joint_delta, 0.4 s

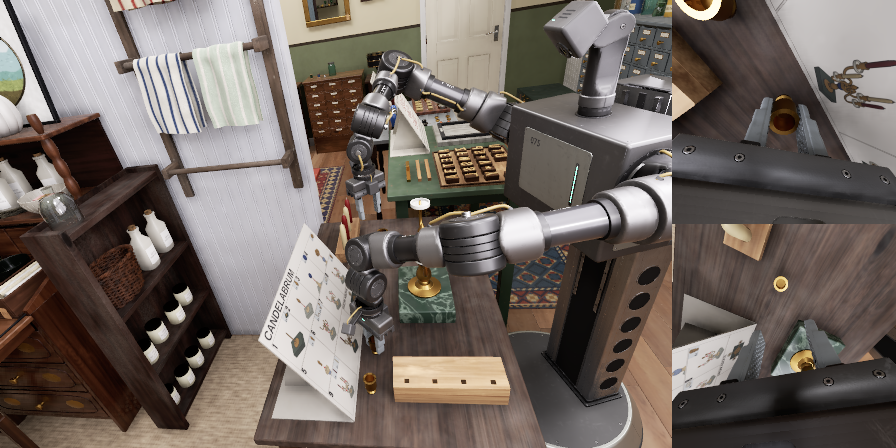R joints 124 29 -126 104 -65 25 50, 524 -253 224, -2 1 -100, -93 -36 2, 49. L joints 90 -2 -118 55 -67 15 -3, 619 75 28, 0 1 -100, 45 -89 -1, 28. Torso joints 659. Base. Camera 718 703 780, -8 -86 -51, -97 18 -15

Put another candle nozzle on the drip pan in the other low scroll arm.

R501501500501499501500500 L562515535560458517587489 T499
